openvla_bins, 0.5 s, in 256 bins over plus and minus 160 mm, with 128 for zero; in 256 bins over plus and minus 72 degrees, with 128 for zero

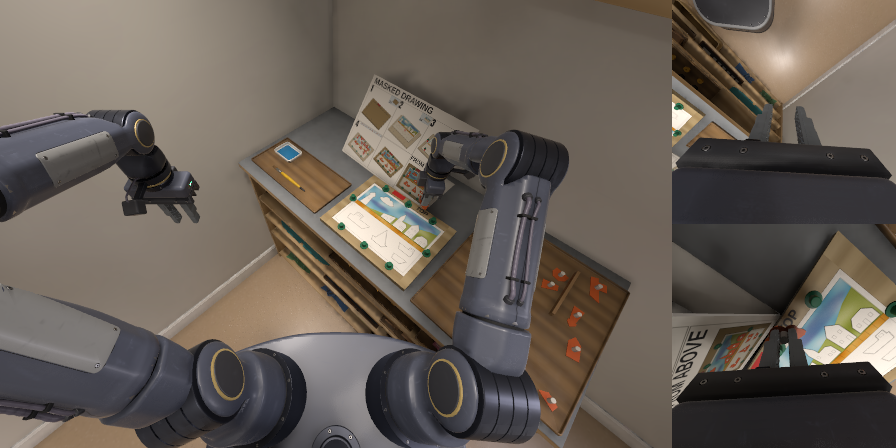R 293 -79 893, 0 56 83, -14 82 -56, 11. L -336 -16 608, 0 56 83, -100 0 -1, 30. Base. Head 0 56. Camera 767, 0 -56 -83

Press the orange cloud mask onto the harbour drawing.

51 108 143 129 98 82 0 128 128 128 128 128 128 70 128 128 128 128 128
